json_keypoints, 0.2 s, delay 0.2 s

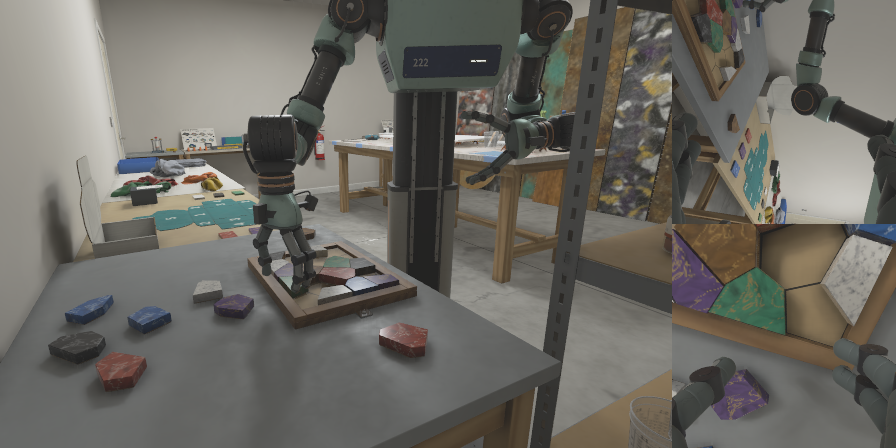R 458 -390 66, 0 0 -100, 71 71 0, 76, tips 0 -47 146, 12 46 147, -12 46 147. L 202 29 252, 0 -99 -15, -4 -15 99, 126, tips 0 75 145, 12 -74 147, -12 -74 147. Base. Camera 1082 -313 328, -96 3 -27, 4 100 -3
{"right": {"points": [457.6, -389.9, 186.1, 423.7, -423.8, 66.1, 491.4, -356.2, 66.0], "thumb": [0.0, -46.8, 145.8], "index": [11.5, 45.9, 146.9], "middle": [-11.5, 46.1, 146.9]}, "left": {"points": [201.8, 147.3, 269.6, 199.6, 17.8, 324.0, 205.0, 39.5, 179.6], "thumb": [0.0, 75.1, 145.5], "index": [11.5, -74.1, 146.5], "middle": [-11.5, -74.1, 146.5]}, "base": [0.0, 0.0, 0.000]}

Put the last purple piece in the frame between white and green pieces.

{"right": {"points": [459.6, -470.2, 176.2, 440.6, -514.4, 56.1, 477.9, -425.2, 56.3], "thumb": [0.0, -47.2, 145.8], "index": [11.5, 46.5, 146.8], "middle": [-11.5, 47.2, 146.9]}, "left": {"points": [201.8, 147.1, 269.5, 199.5, 17.6, 323.9, 205.1, 39.3, 179.6]}}
